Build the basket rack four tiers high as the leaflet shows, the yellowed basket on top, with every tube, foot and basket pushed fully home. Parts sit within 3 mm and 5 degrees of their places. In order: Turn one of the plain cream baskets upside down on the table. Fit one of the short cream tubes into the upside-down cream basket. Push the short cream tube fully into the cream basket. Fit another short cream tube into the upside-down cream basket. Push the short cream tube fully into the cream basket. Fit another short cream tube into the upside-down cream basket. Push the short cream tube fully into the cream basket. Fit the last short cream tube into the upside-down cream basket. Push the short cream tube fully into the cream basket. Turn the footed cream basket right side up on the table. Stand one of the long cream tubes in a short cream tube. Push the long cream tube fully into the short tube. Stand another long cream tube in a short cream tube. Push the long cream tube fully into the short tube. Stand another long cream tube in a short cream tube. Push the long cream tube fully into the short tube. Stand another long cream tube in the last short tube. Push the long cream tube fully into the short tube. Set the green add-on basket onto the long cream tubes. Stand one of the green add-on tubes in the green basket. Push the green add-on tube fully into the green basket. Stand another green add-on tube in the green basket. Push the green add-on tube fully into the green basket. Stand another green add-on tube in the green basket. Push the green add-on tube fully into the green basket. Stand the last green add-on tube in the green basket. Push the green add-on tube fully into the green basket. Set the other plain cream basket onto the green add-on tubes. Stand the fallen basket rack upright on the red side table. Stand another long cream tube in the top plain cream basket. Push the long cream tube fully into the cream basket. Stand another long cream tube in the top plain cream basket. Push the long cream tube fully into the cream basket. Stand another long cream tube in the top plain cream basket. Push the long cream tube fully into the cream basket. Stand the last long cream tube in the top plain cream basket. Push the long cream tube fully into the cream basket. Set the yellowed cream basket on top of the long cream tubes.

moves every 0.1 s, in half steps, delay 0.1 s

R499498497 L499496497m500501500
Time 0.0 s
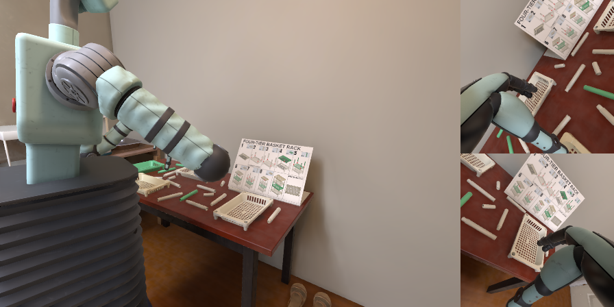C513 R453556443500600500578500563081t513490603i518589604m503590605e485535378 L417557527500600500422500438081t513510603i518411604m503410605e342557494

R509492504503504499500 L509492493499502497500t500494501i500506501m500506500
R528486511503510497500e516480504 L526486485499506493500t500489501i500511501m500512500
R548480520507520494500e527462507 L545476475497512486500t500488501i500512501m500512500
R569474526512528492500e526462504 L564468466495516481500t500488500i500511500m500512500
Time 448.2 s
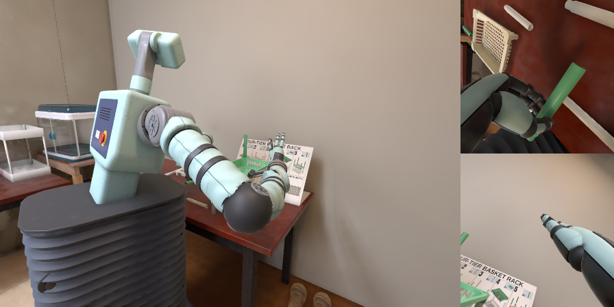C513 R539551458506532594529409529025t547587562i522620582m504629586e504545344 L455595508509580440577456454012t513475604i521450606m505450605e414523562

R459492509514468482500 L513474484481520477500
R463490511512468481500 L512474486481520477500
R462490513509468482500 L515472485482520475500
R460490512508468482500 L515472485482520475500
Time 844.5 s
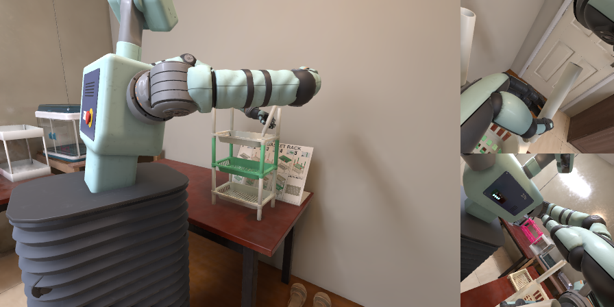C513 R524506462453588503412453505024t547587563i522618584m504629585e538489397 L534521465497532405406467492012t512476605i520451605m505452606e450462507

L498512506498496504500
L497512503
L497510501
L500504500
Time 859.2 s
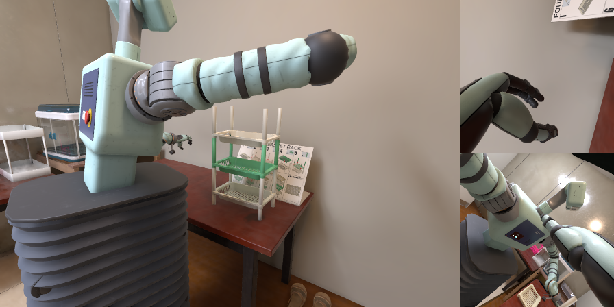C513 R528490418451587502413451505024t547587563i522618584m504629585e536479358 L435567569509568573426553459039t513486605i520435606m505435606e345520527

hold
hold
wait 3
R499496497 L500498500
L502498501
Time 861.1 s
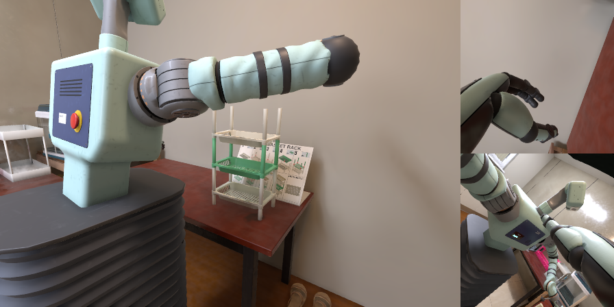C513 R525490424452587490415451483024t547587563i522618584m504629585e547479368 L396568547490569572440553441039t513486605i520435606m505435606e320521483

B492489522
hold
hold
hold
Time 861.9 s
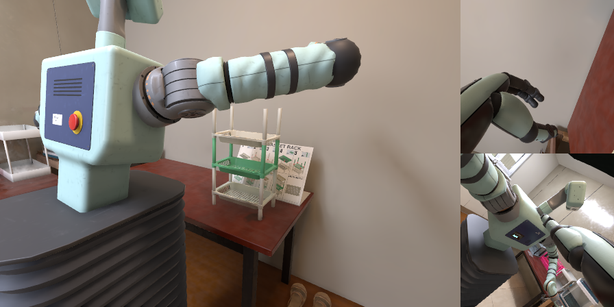C513 R524490425452587488415451480024t547587563i522618584m504629585e549479370 L391569543487569572442553438039t513486605i520435606m505435606e317521476

hold
hold
L499496497
L500494504497502497500
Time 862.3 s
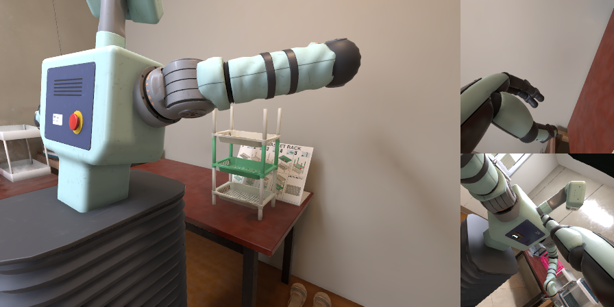C513 R524490426452587488415451480024t547587563i522618584m504629585e549479370 L391569543487569571442553438039t513486605i520435606m505435606e317521476

L501488518492502492500
L499488530485504489500
L492496536478508485500
L479508526476510479500
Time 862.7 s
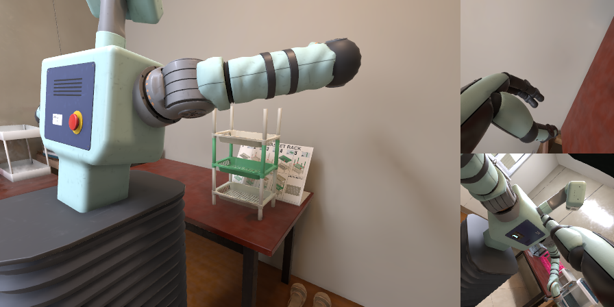C513 R524490426452587488415451480024t547587563i522618584m504629585e549479370 L391568548493575566444552435039t513486605i520435606m505435606e317518478

L465526507474510479500
L455544488475508481500
L448556474479508483500
L445562466481508483500e478524459
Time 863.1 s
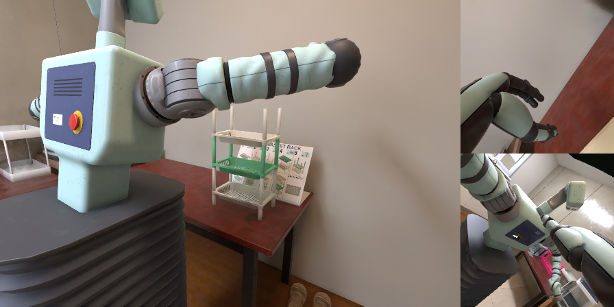C513 R524490426452587488415451480024t547587563i522618584m504629585e549479370 L384576548510586550447547430039t513486605i520435606m505435606e314511476

L447564461482506486500
L448566457485504489500
L453568457489504491500
L463566465492502492500
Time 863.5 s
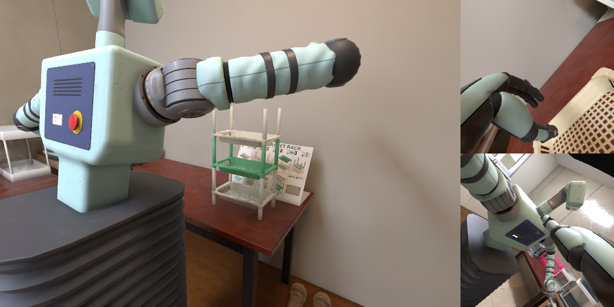C513 R524490426452587488415451480024t547587563i522618584m504629585e549479370 L373591539521590539448544426039t513486605i520435606m505435606e309519464

L473564476495502496500
L486552486
L494536493
L499520497
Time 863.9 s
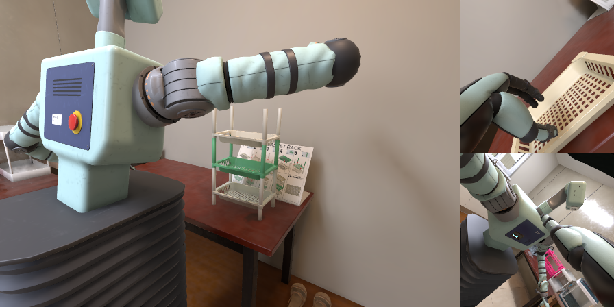C513 R524490426452587488415451480024t547587563i522618584m504629585e549479370 L368606535524590535448543426039t513486605i520435606m505435606e313539448

hold
hold
hold
L499506497
L499514497498500499500
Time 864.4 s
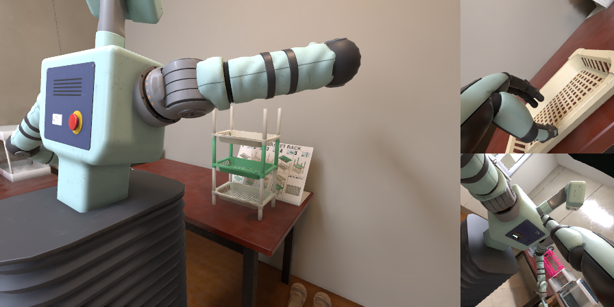C513 R524490426452587488415451480024t547587563i522618584m504629585e549479370 L368607535524590535448543426039t513486605i520435606m505435606e314540448

L501522498
L501526498
L498526499
L498522499
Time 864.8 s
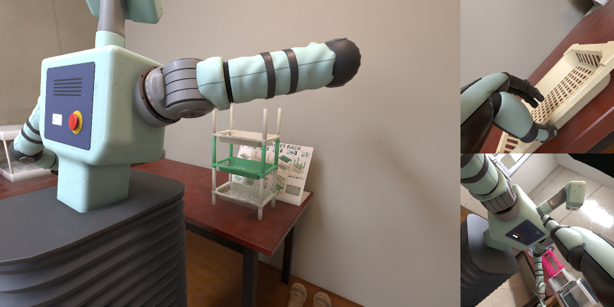C513 R524490426452587488415451480024t547587563i522618584m504629585e549479370 L368612534524591535449542425039t513486605i520435606m505435606e317546445

L501516498
L501510498
hold
hold
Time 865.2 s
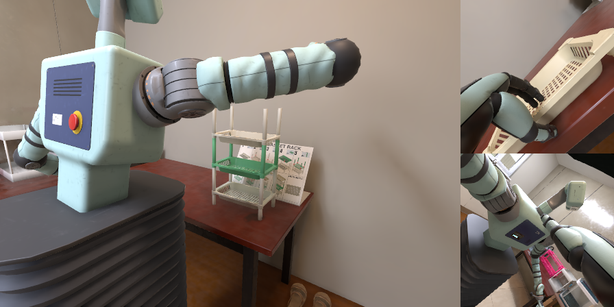C513 R524490426452587488415451480024t547587563i522618584m504629585e549479370 L368616534524591535449542425039t513486605i520435606m505435606e321550444

hold
Lt500493500i500506500m500506500
hold
Lt500493499i500507499m500506499
Lt500494499i500507499m500506499
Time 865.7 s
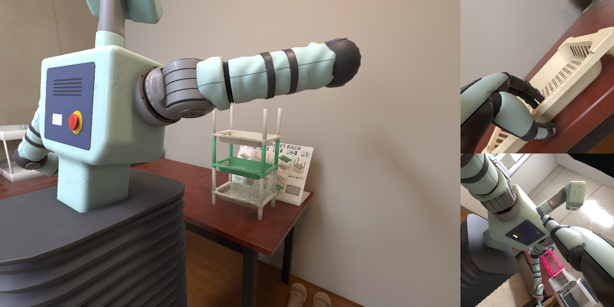C513 R524490426452587488415451480024t547587563i522618584m504629585e549479370 L368616534524591535449542425030t513482605i520439606m505439606e321550444

Lt500495500i500506500m500506500
hold
Lt500497500i500505500m500505500
Lt500496500i500506500m500505500
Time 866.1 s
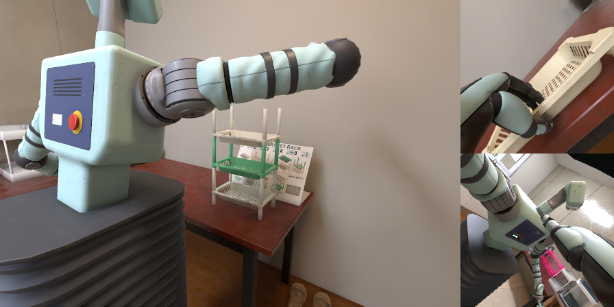C513 R524490426452587488415451480024t547587563i522618584m504629585e549479370 L368616534524591535449542425017t513476605i520446606m505446605e321550444

Lt500495500i500506500m500505500
Li500506500m500505500
Lt500495500i500506500m500505500
Lt500495500i500506500m500506500
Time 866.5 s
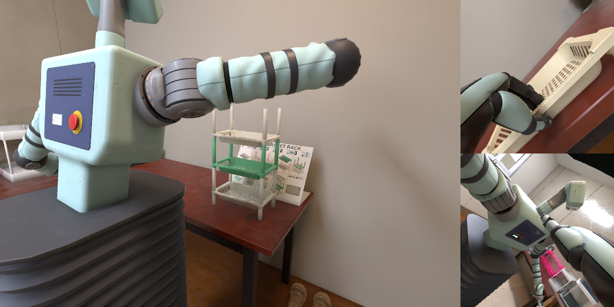C513 R524490426452587488415451480024t547587563i522618584m504629585e549479370 L368616534524591535449542425007t513471605i520453606m505451606e321550444

Lt500495500m500505500
Lt500494498i499505498m500502498
L499498497t502483493i497509496m499506495
Lt503473486i496513494m499510493
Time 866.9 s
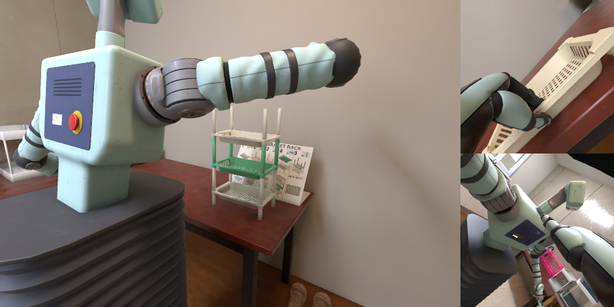C513 R524490426452587488415451480024t547587563i522618584m504629585e549479370 L368616535524591535449542425001t513470605i520457606m505456606e321550444

Lt504472485i496514493m499511494
hold
Lt504474487
Lt503476487
